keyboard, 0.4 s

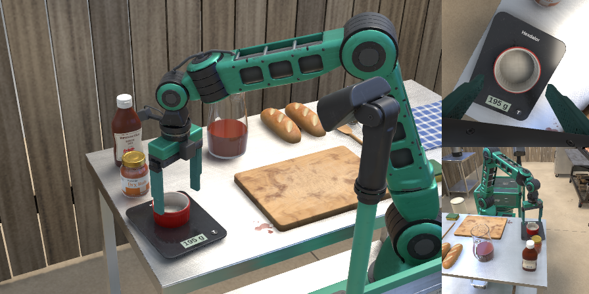R -94 848 1192, 0 100 0, 64 0 77, 112. Camera 939, 0 51 86, 100 -1 0

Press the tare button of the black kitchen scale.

> d6 r1 s3
